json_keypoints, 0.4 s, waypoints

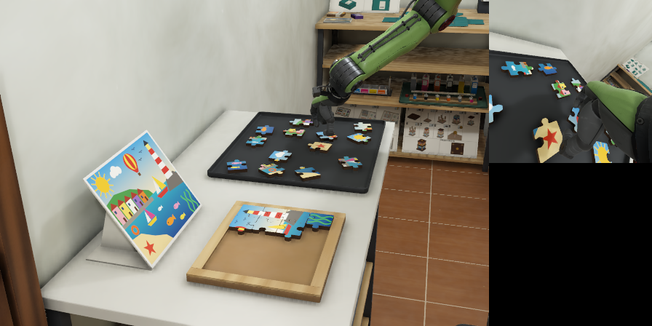R 241 -523 38, 0 -4 -100, -21 -98 4, 30, tips 15 15 108, 16 78 108, 6 44 74, -10 40 66. Base. Camera 1136 725 623, -42 -81 -40, -88 47 -3
{"arm": {"points": [241.1, -518.0, 158.3, 246.3, -498.7, 37.3, 235.8, -548.0, 39.6], "thumb": [15.4, 15.4, 107.6], "index": [15.8, 78.2, 108.0], "middle": [6.4, 43.7, 74.0], "ring": [-9.9, 40.0, 65.6]}, "base": [0.0, 0.0, 0.000]}

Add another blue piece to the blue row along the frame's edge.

{"arm": {"points": [242.5, -518.0, 158.8, 247.7, -498.3, 37.9, 237.0, -548.2, 40.1], "index": [16.2, 78.1, 107.9], "middle": [6.4, 44.0, 73.6], "ring": [-9.6, 40.3, 65.0]}, "base": [0.0, 0.0, -0.104]}
